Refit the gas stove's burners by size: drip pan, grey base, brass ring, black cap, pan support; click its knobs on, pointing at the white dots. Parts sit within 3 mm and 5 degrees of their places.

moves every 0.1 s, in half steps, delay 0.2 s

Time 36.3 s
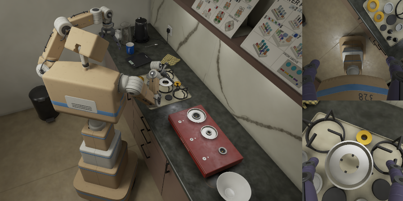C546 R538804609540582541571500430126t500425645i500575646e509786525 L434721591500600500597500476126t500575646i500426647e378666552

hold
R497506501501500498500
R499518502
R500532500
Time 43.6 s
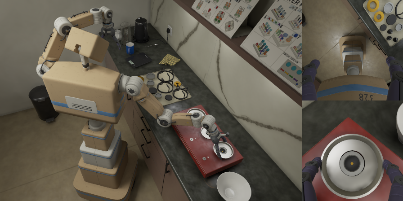C546 R619809444551582475456500410117t500432647i500566648e528779481 L434721591500600500597500476126t500575646i500426647e378666553

R496506498
R496506498t500516503i500479503
Rt500505501i500493501
Rt500499500i500501500
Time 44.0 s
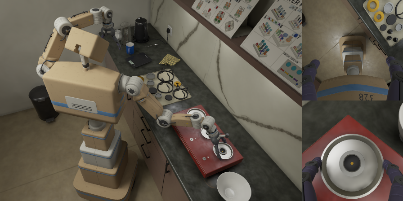C546 R619812444551582475456500410117t500432647i500566647e527779481 L434721591500600500597500476126t500575646i500426647e378666553

Rt500496500i500503501
Rt500495500i500504501
Rt500494500i500505500
Rt500497500
hold
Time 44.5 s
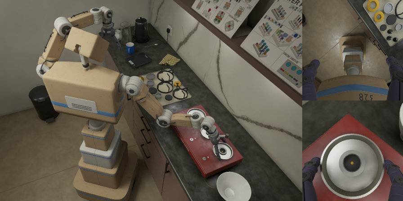C546 R619812444551582475456500410126t500427646i500571648e527779481 L434721591500600500597500476126t500575646i500426647e378666553

hold
hold
R497484501
R496470505t500506500i500495500
R491450518500498500500t500512500i500489500
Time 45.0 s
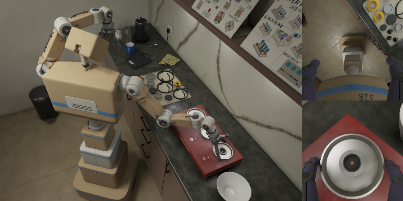C546 R619811444551582475456500410126t500425646i500573647e527779481 L434721591500600500597500476126t500575646i500426647e378666553

R486438538500494500500
R477444565499488497500t500509499i500490499
R471460586499484497500t500507499i500490499
R466476601501482498500t500506499i500491499
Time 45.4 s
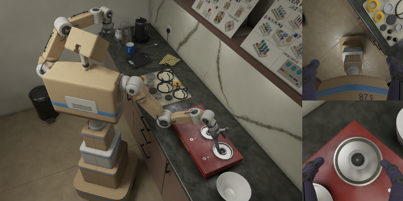C546 R617800452553581477460500408108t500437646i500562647e526780480 L434721591500600500597500476126t500575646i500426647e378666553

R465490603501482498500t500506500i500496500
R466500601501480498500t500498501i500497501
R465502603501478498500t500504502i500487501
R462504606501476498500t500502500i500499500
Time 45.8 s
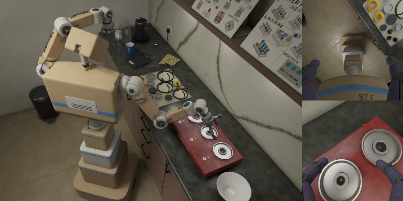C546 R610797475558580484473500404094t500444646i500554647e519786483 L434721591500600500597500476126t500575646i500426647e378666553

R461504603501476498500t500501499i500500499
R462504602501476498500t500501499i500506499
R461502603501474498500e480514523
R459502602501474498500e480514523
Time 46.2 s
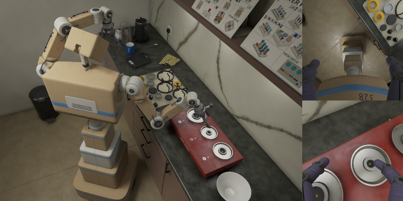C546 R602799498561579494490500401090t500445646i500551647e514790484 L434721591500600500597500476126t500575646i500426647e378666553

R456502603501474498500
R454504600501474498500
R455504598503472499500
R451502601504472497500
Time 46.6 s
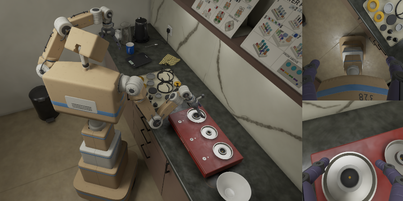C546 R593800520562578505509499400090t500446646i500553646e510792487 L434721591500600500597500476126t500575646i500426647e378666553

R449502600502472496500
R448502597501472498500
R446502598503470499500
R444502597503472499500
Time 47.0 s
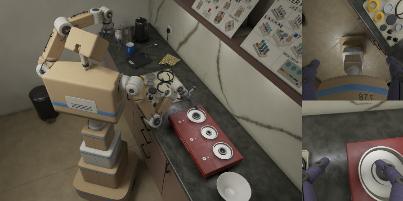C546 R583801542561577518529499404090t500446646i500553646e509793490 L434721591500600500597500476126t500575646i500426647e378666552

R440502596504472497500
R439502593504472497500
R438502592503470499500
R438502590503472499500
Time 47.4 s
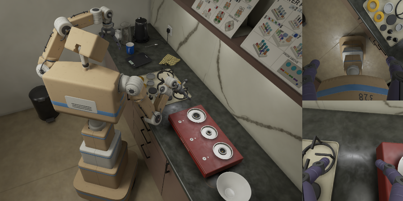C546 R571803564557576531548500412090t500446646i500553646e509793495 L434721591500600500597500476126t500575646i500426647e378666552

R437502589503474499500
R434502586504474497500
R432502585504472497500
R430502584503474499500
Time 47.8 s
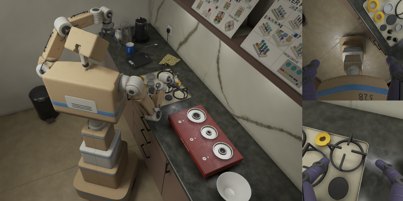C546 R557804584551575543564500423090t500446646i500553646e509793502 L434721591500600500597500476126t500575646i500426647e378666552

R430502584503474499500
R429502581503476499500
R426502584503476499500
R427502582503476499500
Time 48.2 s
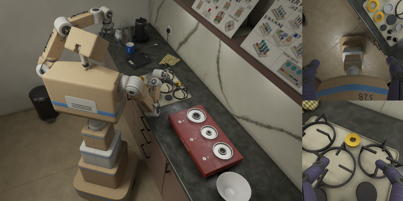C546 R542805603543574552577500437090t500446646i500553646e508792512 L434721591500600500597500476126t500575646i500426647e378666552

R426502580503478499500
R424504579503478499500
R424504579504478500500e477486551
R426508575504480500500e476484550
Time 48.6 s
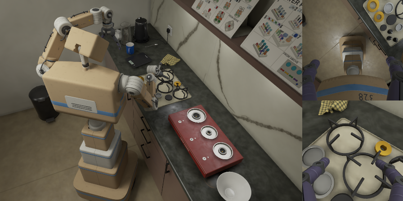C546 R526807621534573560587499451090t500446646i500553646e504790524 L434721591500600500597500476126t500575646i500426647e378666552

R430512571503482499500
R439518562503484499500
R453522546502490501500
R473520524502494501500
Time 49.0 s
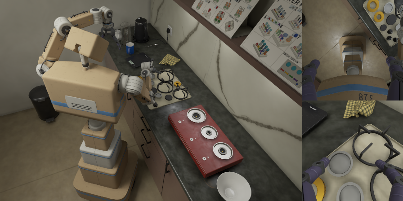C546 R511810638527571565593499463090t500446646i500553646e499786534 L434721591500600500597500476126t500575646i500426647e378666552

R487516509
R493510501
R496502498
hold
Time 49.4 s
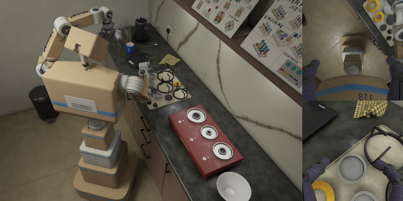C546 R507814641525571566594500465090t500446646i500553646e497785536 L434721591500600500597500476126t500575646i500426647e378666552

hold
R498504499
R500514500500498500500
R500528500
R498540499
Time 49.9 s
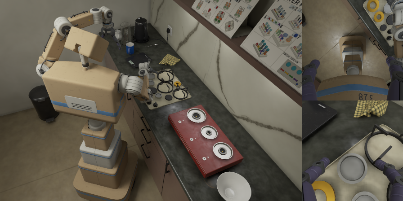C546 R507815642524571566594500465090t500446646i500553646e496785536 L434721591500600500597500476126t500575646i500426647e378666552

R498542499
R498536499
R497526496e504500502
R497514496
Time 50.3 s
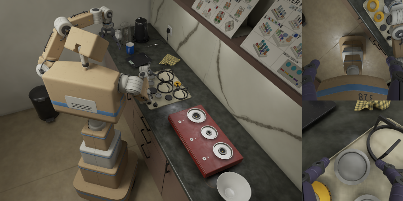C546 R508824642524571566594500466090t500446646i500553646e495786535 L434721591500600500597500476126t500575646i500426647e378666552

hold
R498498499
hold
Rt500507500i500495500
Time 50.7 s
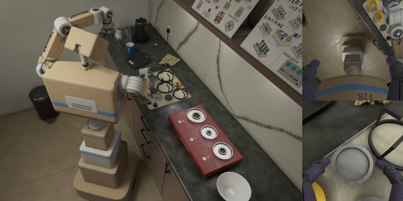C546 R508828642524571566594500466090t500446646i500553646e496786535 L434721591500600500597500476126t500575646i500426647e378666552

hold
Ri500495500
Rt500501500i500495500
Ri500495500
Rt500496500i500495500
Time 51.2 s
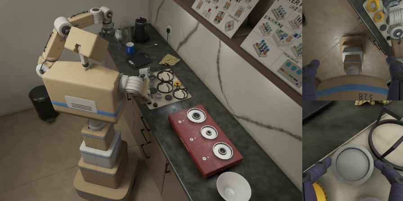C546 R508828642524571566594500466079t500452646i500548646e496786535 L434721591500600500597500476126t500575646i500426647e378666552

Ri500495500
Rt500507500i500488500
Rt500519499i500475497
Rt500527496i500466492
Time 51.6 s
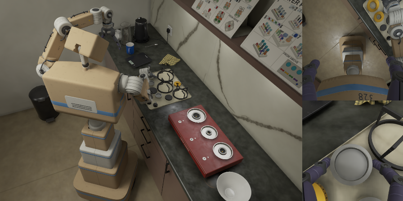C546 R508828642524571566594500466077t500450646i500543646e496786535 L434721591500600500597500476126t500575646i500426647e378666552

hold
Rt500526496i500465491
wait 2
R497486496
R497472496
R498444499
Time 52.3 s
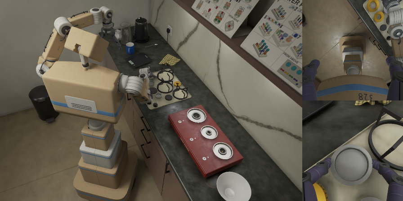C546 R508827642524571566594500466071t500454646i500541646e496787534 L434721591500600500597500476126t500575646i500426647e378666552

R503424495
R511412481500504500500
R524412465500508500500
R540430446501512498500
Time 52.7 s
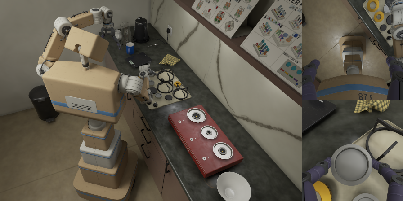C546 R508815641524571566594500466071t500454646i500541646e497786535 L434721591500600500597500476126t500575646i500426647e378666552

R553448428500516500500
R559468420500518500500
R561482416500520500500
R559490415498522499500
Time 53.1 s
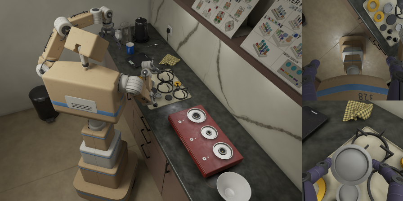C546 R518802628530571564590501457071t500454646i500541646e503789527 L434721591500600500597500476126t500575646i500426647e378666552

R559494415498522499500
R562494414500524500500
R560494413500524500500
R559496411498526499500
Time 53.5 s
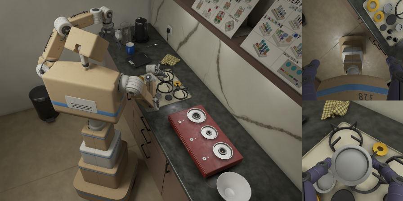C546 R532801610540571558582501443071t500454646i500541646e510790514 L434721591500600500597500476126t500575646i500426647e378666552

R559496411498526499500e532492438
R558494413501526498500e523492438
R557494410500528500500
R553494410498528499500
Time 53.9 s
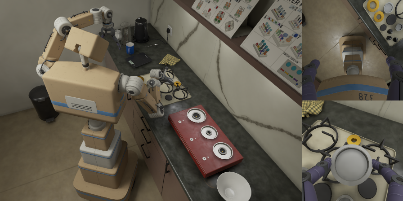C546 R546800591550571550571501429071t500454646i500541646e515790499 L434721591500600500597500476126t500575646i500426647e378666552

R553494410498530499500
R552496412498530499500
R553496410498530499500
R549494408500530500500
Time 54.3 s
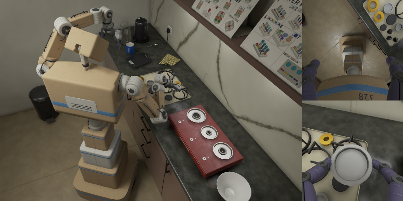C546 R558800571559571539554501416071t500454646i500541646e520786486 L434721591500600500597500476126t500575646i500426647e378666552

R550494406501530498500
R548494406499532497500
R547494407498532499500
R547494407498532499500
